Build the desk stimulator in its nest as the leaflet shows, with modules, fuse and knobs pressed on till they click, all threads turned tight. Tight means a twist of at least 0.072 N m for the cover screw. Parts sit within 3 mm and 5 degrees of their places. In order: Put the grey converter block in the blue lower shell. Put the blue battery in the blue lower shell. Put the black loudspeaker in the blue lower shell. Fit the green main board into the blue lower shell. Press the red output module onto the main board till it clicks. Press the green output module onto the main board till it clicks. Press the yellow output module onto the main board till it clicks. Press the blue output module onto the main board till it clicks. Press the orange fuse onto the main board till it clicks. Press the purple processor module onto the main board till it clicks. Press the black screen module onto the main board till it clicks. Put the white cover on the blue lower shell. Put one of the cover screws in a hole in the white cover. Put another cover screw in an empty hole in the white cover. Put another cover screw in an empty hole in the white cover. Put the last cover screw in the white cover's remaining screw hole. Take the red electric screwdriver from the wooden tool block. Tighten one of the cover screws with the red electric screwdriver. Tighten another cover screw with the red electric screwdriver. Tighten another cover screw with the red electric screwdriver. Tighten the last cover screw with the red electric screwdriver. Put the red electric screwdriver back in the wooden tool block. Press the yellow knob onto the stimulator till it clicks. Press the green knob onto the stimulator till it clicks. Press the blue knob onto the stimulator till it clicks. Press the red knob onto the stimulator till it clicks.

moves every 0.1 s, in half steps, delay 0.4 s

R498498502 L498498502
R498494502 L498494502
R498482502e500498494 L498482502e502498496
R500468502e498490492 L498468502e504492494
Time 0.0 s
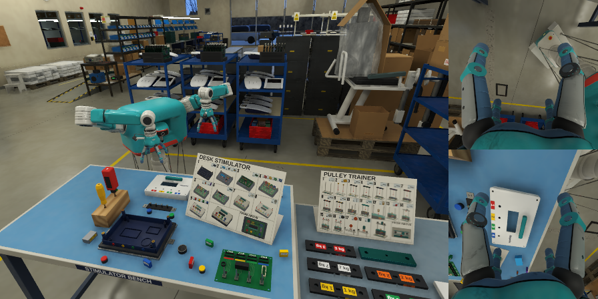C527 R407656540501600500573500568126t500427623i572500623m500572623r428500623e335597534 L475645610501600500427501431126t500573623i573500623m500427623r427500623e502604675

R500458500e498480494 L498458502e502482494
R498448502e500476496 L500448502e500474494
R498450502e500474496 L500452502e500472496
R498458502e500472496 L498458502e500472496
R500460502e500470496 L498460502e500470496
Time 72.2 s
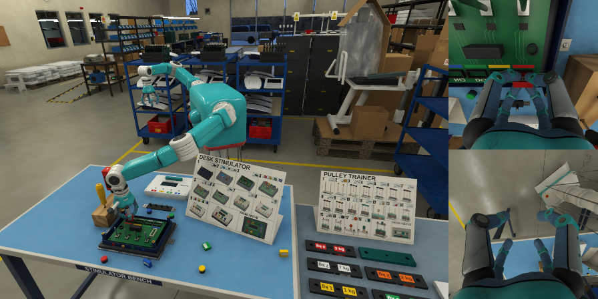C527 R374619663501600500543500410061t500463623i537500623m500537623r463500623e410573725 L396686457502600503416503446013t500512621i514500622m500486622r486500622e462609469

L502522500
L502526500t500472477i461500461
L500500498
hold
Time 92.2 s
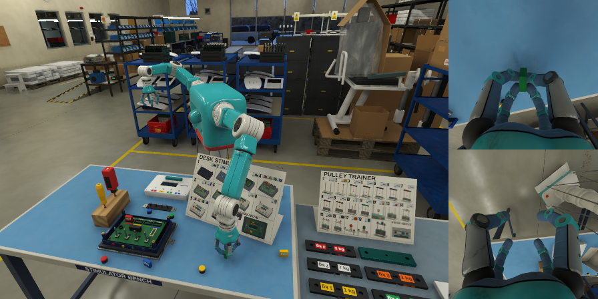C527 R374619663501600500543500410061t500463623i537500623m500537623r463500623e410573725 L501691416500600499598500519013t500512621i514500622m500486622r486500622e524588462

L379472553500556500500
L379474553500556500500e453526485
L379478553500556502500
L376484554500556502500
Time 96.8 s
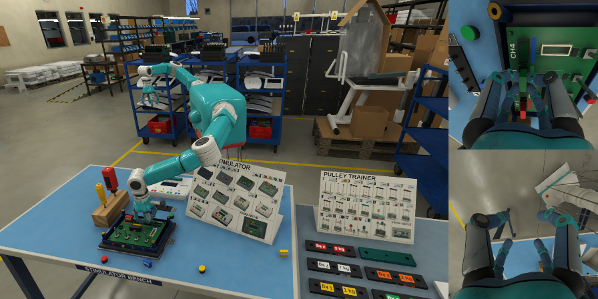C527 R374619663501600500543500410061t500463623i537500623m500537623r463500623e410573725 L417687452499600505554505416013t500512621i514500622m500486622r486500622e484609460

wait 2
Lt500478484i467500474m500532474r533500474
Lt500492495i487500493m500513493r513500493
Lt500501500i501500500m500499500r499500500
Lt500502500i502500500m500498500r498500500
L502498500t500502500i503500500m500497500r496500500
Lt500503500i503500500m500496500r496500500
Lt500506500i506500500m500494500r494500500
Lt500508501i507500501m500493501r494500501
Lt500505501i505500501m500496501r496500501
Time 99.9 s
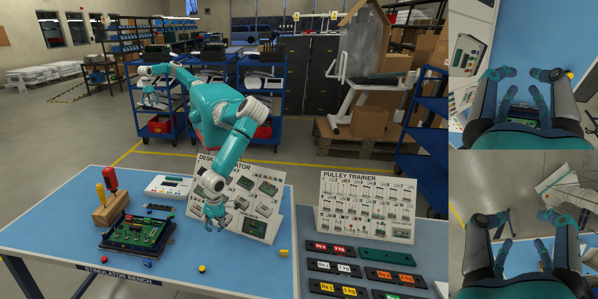C527 R374619663501600500543500410061t500463623i537500623m500537623r463500623e410573725 L495678432500600503567502426033t500523623i523500623m500477623r477500623e528574468

L624516470498492498500
L624516470498492498500
L616516471498494500500
L604514474498496500500
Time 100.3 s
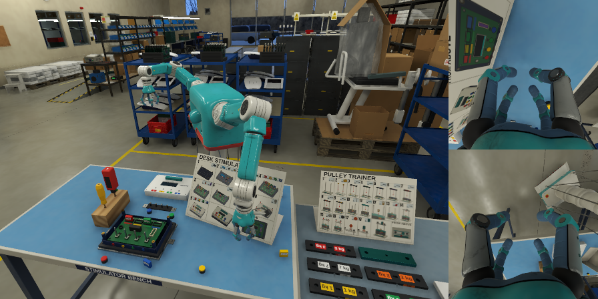C527 R374619663501600500543500410061t500463623i537500623m500537623r463500623e410573725 L522682424500600502572501431033t500523623i523500623m500477623r477500623e531573469

L581510479
L557506483
L533502492
L512500497
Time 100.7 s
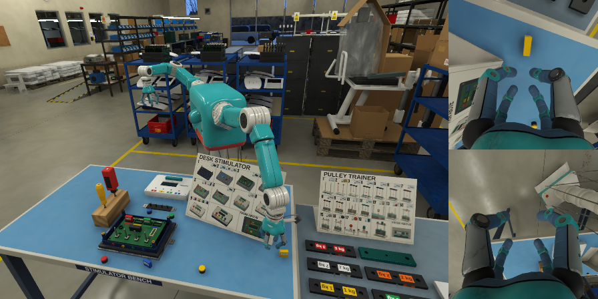C527 R374619663501600500543500410061t500463623i537500623m500537623r463500623e411573725 L548686417500600501576500435033t500523623i523500623m500477623r477500623e530580466

hold
hold
L500498502
hold
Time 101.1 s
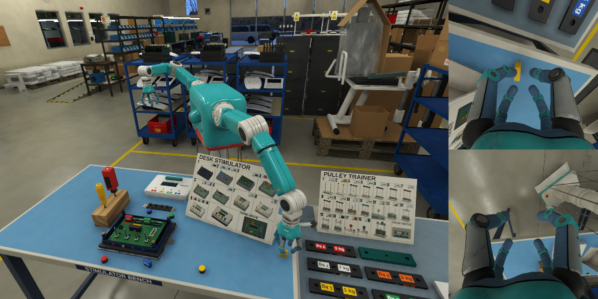C527 R374619663501600500543500410061t500463623i537500623m500537623r463500623e411573725 L558687414500600500576500436033t500523623i523500623m500477623r477500623e529589463

L498502506500504500500t500502500i502500500m500498500r498500500
L493508516500510500500
L491516517500512500500r498500500
L493522514500510500500
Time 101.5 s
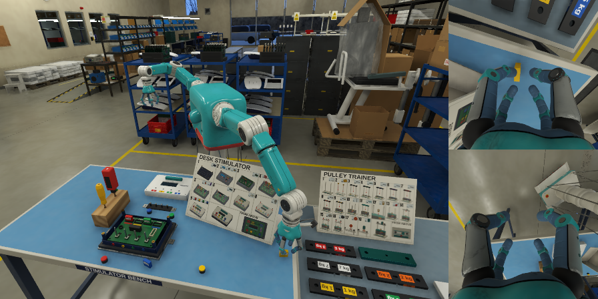C527 R374619663501600500543500410061t500463623i537500623m500537623r463500623e411573725 L559687414500600500576500436033t500523623i523500623m500477623r477500623e529590463

L496528508500506500500
L500528502
L500520500
L500510500
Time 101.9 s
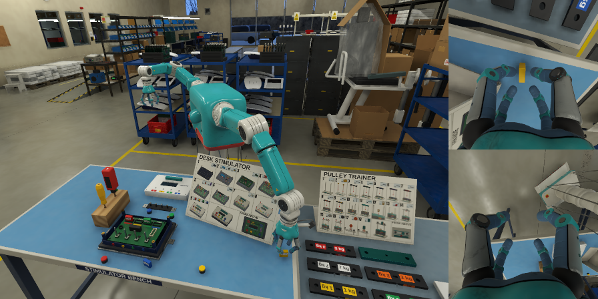C527 R374619663501600500543500410061t500463623i537500623m500537623r463500623e410573725 L557690417500600500572500431036t500525623i525500623m500475623r476500623e529589463

hold
hold
hold
L502498500t500492500i491500500m500508500r508500500
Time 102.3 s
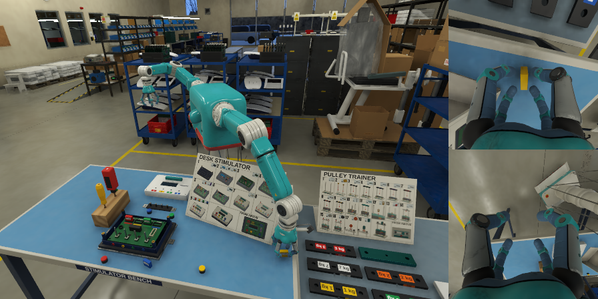C527 R374619663501600500543500410061t500463623i537500623m500537623r463500623e410573725 L557695418500600500571500429036t500525623i525500623m500475623r475500623e528593462

Lt500489500i488500500m500512500r512500500
L502498500t500489500i488500500m500512500r512500500
Lt500492496i486500493m500514494r514500494
Lt500481488i471500480m500528481r528500481
Lt500472477i461500463m500538464r538500464
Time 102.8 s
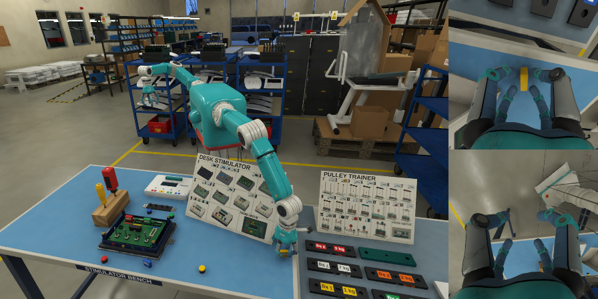C527 R374619663501600500543500410061t500463623i537500623m500537623r463500623e410573725 L557696418500600500571500429030t500521623i522500624m500478623r478500623e528593462

Lt500471477i461500463m500538464r538500463
Li461500462m500538462r539500461
Lm500539462
L498494500
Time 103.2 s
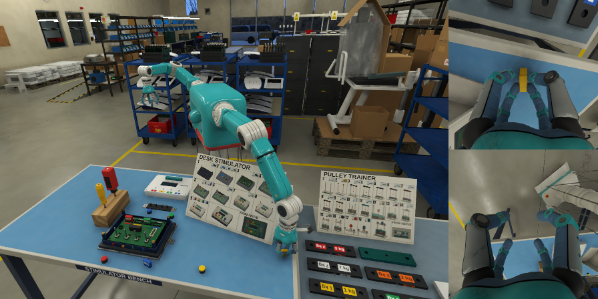C527 R374619663501600500543500410061t500463623i537500623m500537623r463500623e410573725 L557696418500600500571500429015t500514622i514500622m500486622r486500622e528593462

L480470505500502500500
L457444509500508500500
L427432518500526502500
L400434524500548502500
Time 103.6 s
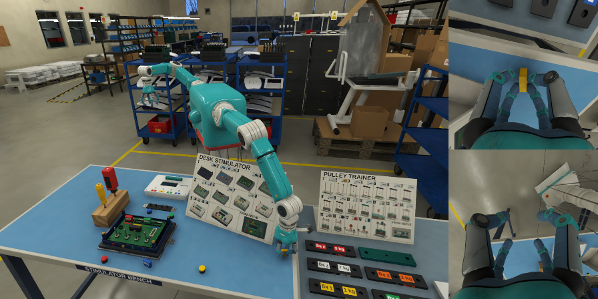C527 R374619663501600500543500410061t500463623i537500623m500537623r463500623e410573725 L557696418500600500571500429013t500513621i514500622m500486622r486500622e528593462

L394438526500564500500e512428535
L396444524500574500500
L398448526502578500500
L394452526502578500500
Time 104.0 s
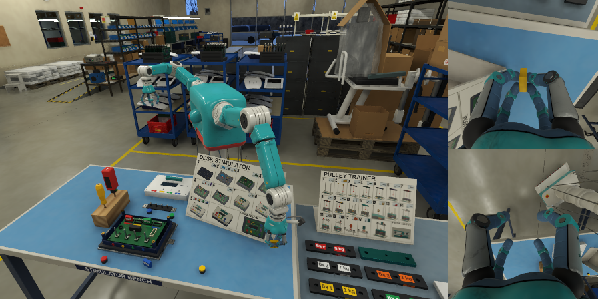C527 R374619663501600500543500410061t500463623i537500623m500537623r463500623e410573725 L545685421500600500560500420013t500513621i514500622m500486622r486500622e530580466

L394462526500578500500
L392470525500578502500
L388480527502576502500
L386488527502576500500
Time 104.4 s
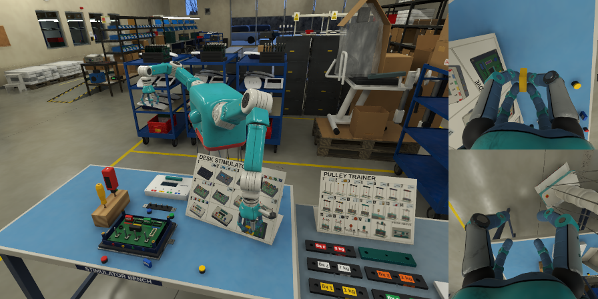C527 R374619663501600500543500410061t500463623i537500623m500537623r463500623e410574725 L522673426500600500508500400013t500513621i514500622m500486622r486500622e532567473

L386496527500576500500
L386498529500576502500
L386498529500576502500
L388498529500576502500
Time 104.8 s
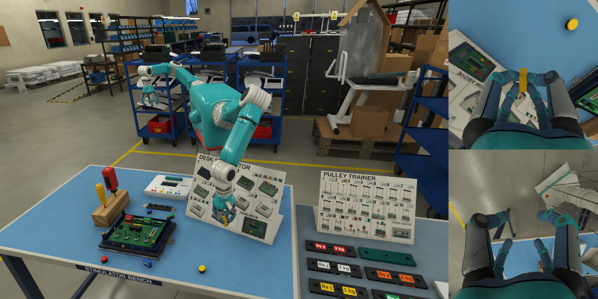C527 R374619663501600500543500410061t500463623i537500623m500537623r463500623e411574725 L497667432500600500451500413013t500513621i514500622m500486622r486500622e531565474

L388498527500578502500
L386498527500578502500
L386498529500576500500e436574466
L388498529500576500500t500473479m500539461r539500460e428568473
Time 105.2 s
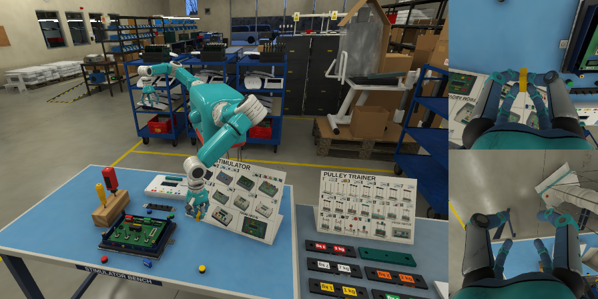C527 R374619663501600500543500410061t500463623i537500623m500537623r463500623e411574725 L472667438500600500411500454013t500513621i514500622m500486622r486500622e526573468

L388498529500576502500
L388500529500578502500
L386500529500578502500
L388506529500574502500
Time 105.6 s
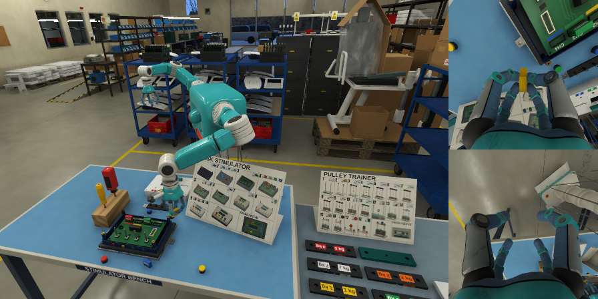C527 R374619663500600500543500410061t500463623i537500623m500537623r463500623e411573725 L448667444500600500401500511013t500513621i514500622m500486622r486500622e516588460

L398524528498562500500
L412546523498548500500
L445558515500528502500
L480556507500510502500
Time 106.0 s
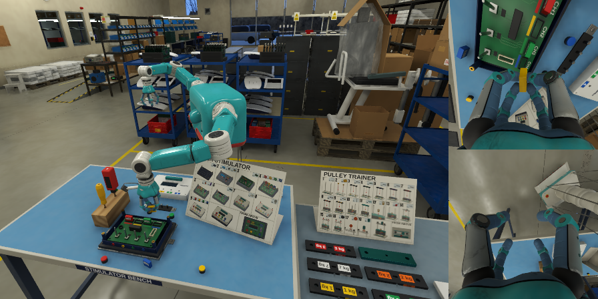C527 R374619663501600500543500410061t500463623i537500623m500537623r463500623e411573725 L423668451500600501423499564013t500513621i513500622m500486622r486500622e496602458

L498540502
L502522500
L502508500
L502502500
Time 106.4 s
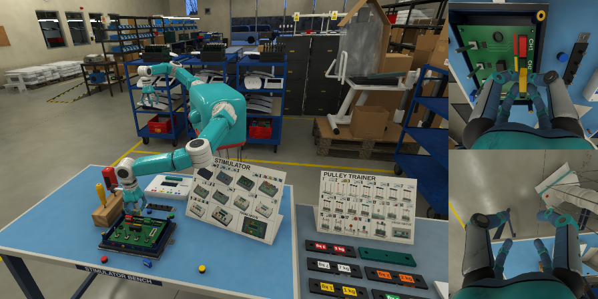C527 R374620663501600500543500410061t500463623i537500623m500537623r463500623e411573725 L407679455500600501446499584013t500513621i513500622m500486622r486500622e478612462

L502500500
hold
hold
hold
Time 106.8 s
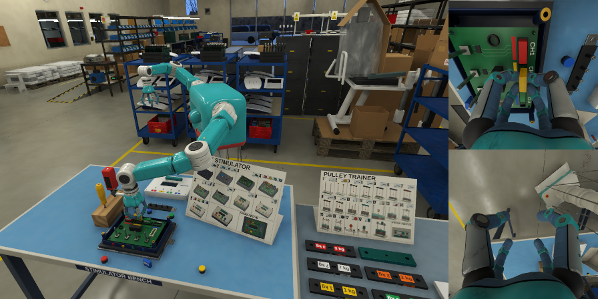C527 R374619663501600500543500410061t500463623i537500623m500537623r463500623e411573725 L406683455500600501446499584013t500513621i513500622m500486622r486500622e476615463

L502498502494500500500t500474480r540500459
L500498502486500499500
L498500502486502499500
L500502502
L502504500
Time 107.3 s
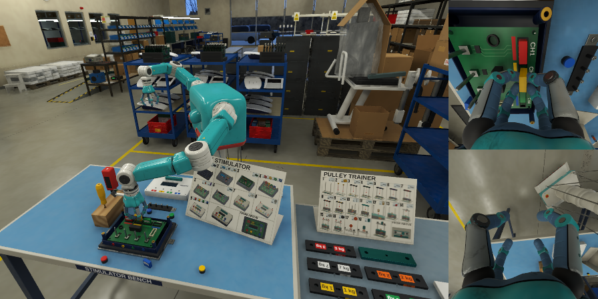C527 R374619663501600500543500410061t500463623i537500623m500537623r463500623e410573725 L406684455500600501446499584013t500513621i513500622m500486622r486500622e476615463

L504506498
L504506500
L504508500
L504512500
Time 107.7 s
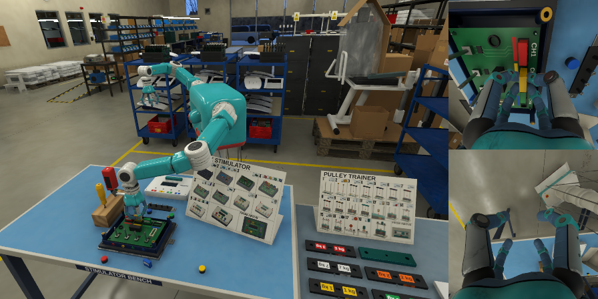C527 R374619663501600500543500410061t500463623i537500623m500537623r463500623e410573725 L406684455500600493446506584013t500513621i513500622m500486622r486500622e476615463

L504514500
L504518500
L504520500
L504522500
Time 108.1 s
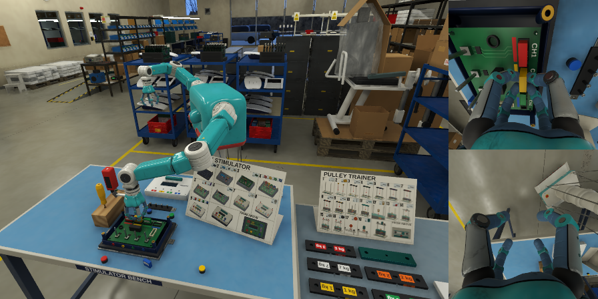C527 R374619663501600500543500410061t500463623i537500623m500537623r463500623e410573725 L406686455500600493446506584013t500513621i513500622m500486622r486500622e476616463

L504524500
L504524500
L504530500t500472478r539500462
L502500498
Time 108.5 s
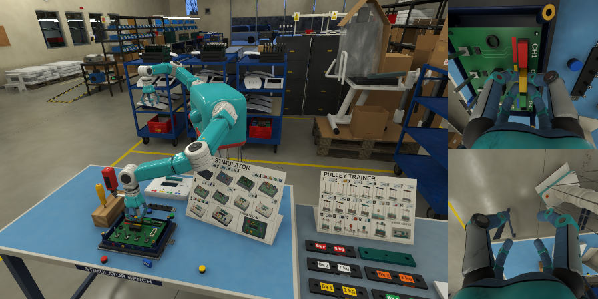C527 R375619663501600500543500410061t500463623i537500623m500537623r463500623e410573725 L406687455500600493446506584013t500513621i513500622m500486622r486500622e476616463

hold
hold
hold
hold
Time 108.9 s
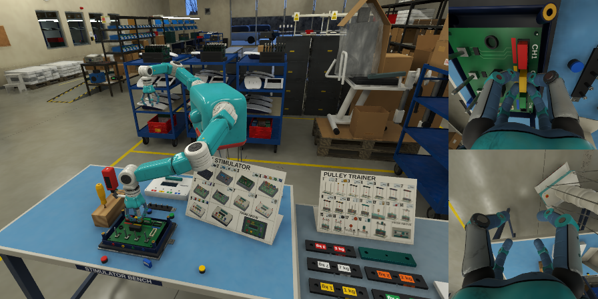C527 R375619664500600500543500410061t500463623i537500623m500537623r463500623e410573725 L406687455500600492446506584013t500513621i513500622m500486622r486500622e475617464

hold
L502500500t500485490i476500484m500524484r524500484
Lt500499500i499500500m500501500r501500500
Lt500501500i501500500m500499500r499500500
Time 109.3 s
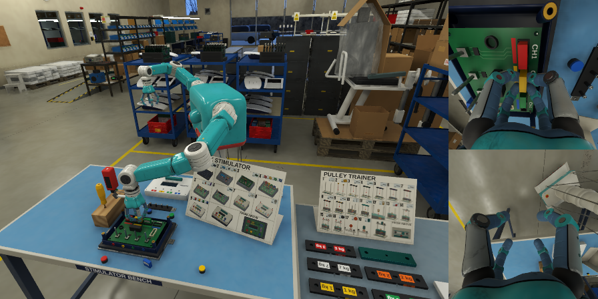C527 R374619663501600500543500410061t500463623i537500623m500537623r463500623e410573725 L406687455501600493446506584013t500513621i513500622m500486622r486500622e476617463

Lt500502500i503500500m500497500r497500500
Lt500503500i503500500m500497500r496500500
Lt500505500i506500500m500494500r494500500
Lt500508501i507500500m500493500r493500500
Lt500508502i505500501r495500501
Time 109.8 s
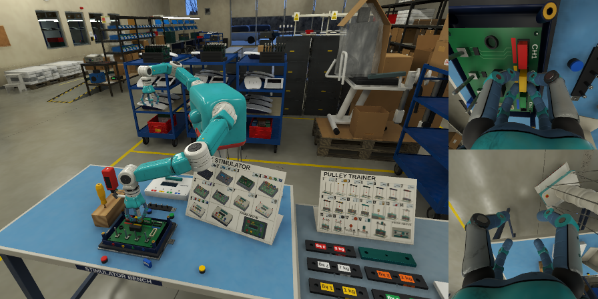C527 R374619663501600500543500410061t500463623i537500623m500537623r463500623e410573725 L406687455500600493446506584017t500515622i515500623m500485623r485500623e476617463

Lt500503502m500497501
Lt500500501
L506478500
L512446497500498500500
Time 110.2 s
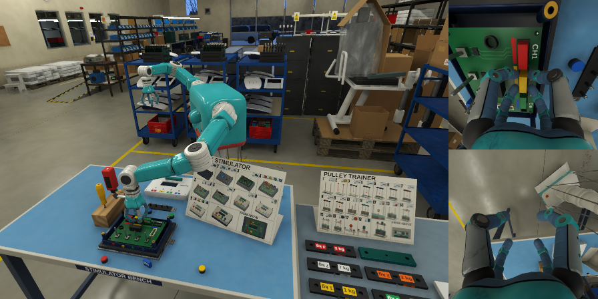C527 R374619663501600500543500410061t500463623i537500623m500537623r463500623e410573725 L406688455500600493446506584027t500520622i520500622m500480622r480500622e476617463

L535430482500488500500
L572436464502474502500
L601456448502462504500
L616478441502452504500
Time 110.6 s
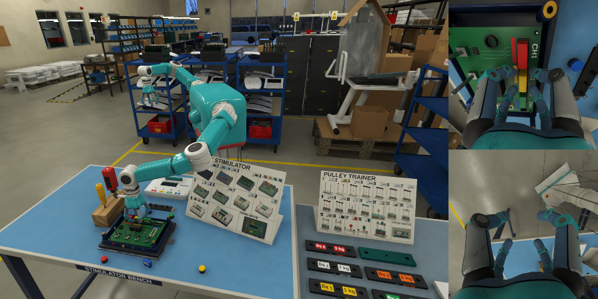C527 R374619663501600500543500410061t500463623i537500623m500537623r463500623e410573725 L407686455500600493446506584033t500523623i523500623m500477623r477500623e476616463

L620492441504448502500
L618498441504446502500
L618498441502446502500
L620498441502446502500
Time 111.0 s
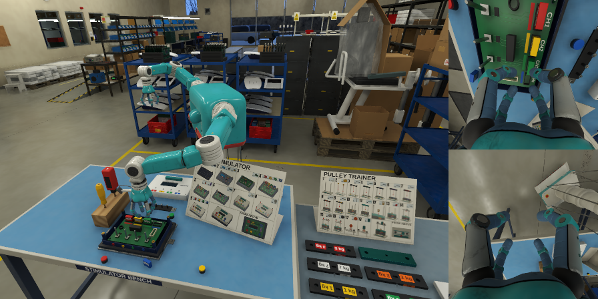C527 R374619663501600500543500410061t500463623i537500623m500537623r463500623e410573725 L421674448500600493432505573033t500523623i523500623m500477623r477500623e491606458

L620498439504446502500
L620498439504446502500
L620498439502446500500
L620498439502448500500
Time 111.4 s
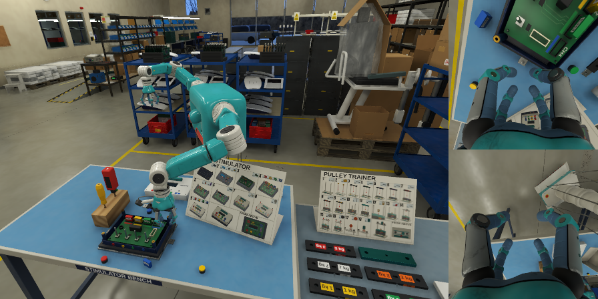C527 R374619663501600500543500410061t500463623i537500623m500537623r463500623e410573725 L446673435500600495409502541033t500523623i523500623m500477623r477500623e511596458

L620498441502448502500
L620498441502446500500
L616498443502450500500
L608500447502458500500
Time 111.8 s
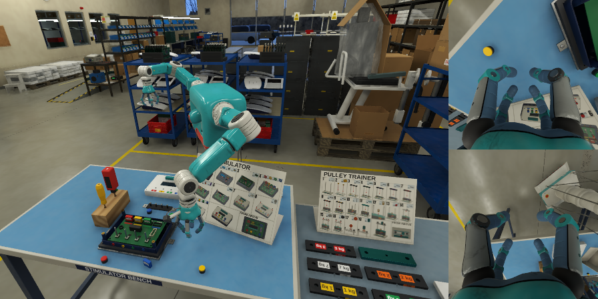C527 R374619663501600500543500410061t500463623i537500623m500537623r463500623e410573725 L472673421500600498400500501033t500523623i523500623m500477623r477500623e521585462

L593500454502470500500
L572500466500484500500
L545498479
L521496491
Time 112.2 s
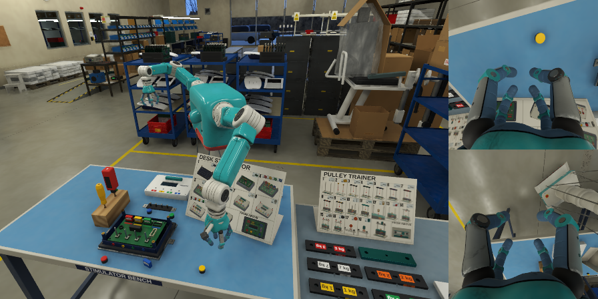C527 R374619663501600500543500410061t500463623i537500623m500537623r463500623e410573725 L498673408500600499407500462033t500523623i523500623m500477623r477500623e524582464

hold
hold
hold
B500500496
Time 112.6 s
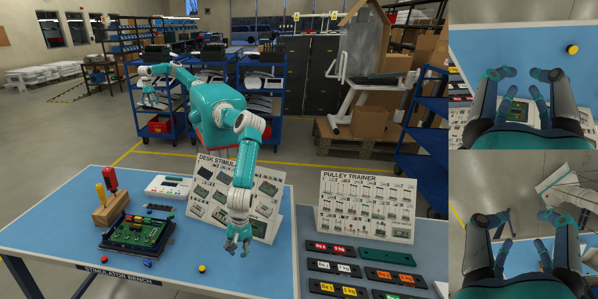C527 R374619663501600500543500410061t500463623i537500623m500537623r463500623e410573725 L513673400499600500414499449033t500523623i523500623m500477623r477500623e525585463

B499500486
B497500470
R504498502 L500498502 B496499455
R504498504 L498498502 B495498444
